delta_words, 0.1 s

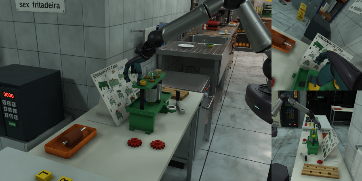R -8 383 1193, 1 100 -2, -82 2 58, 48, tips 23 14 125, 23 77 126, 7 77 126, -10 40 66, -21 39 59. Base. Camera 1380, 0 34 94, 100 -1 0

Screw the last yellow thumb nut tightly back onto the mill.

R right 19 away 21 tipaway 0 close 4t495504500i500500500m500501500r500500500l500500500 B500500500
